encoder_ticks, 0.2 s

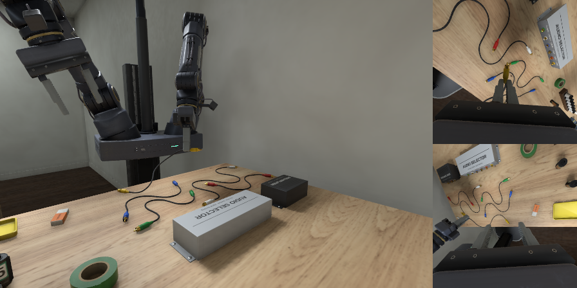R joints 18 29 10 74 -5 80 -11, 512 -287 1067, -4 36 -93, 5 -93 -36, 59. L joints -43 42 -19 111 -12 20 97, 450 -10 929, 28 -18 -94, 80 -49 34, 6. Torso joints 540. Camera 1075 -301 1061, -83 53 -17, 54 84 0
2248,2377,2164,2886,1996,2959,1927,59,1556,2520,1836,3309,1915,2270,3146,6,540

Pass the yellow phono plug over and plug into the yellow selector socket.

2262,2452,2181,2802,2038,2991,1903,50,1608,2514,1902,3276,1898,2238,3065,0,540
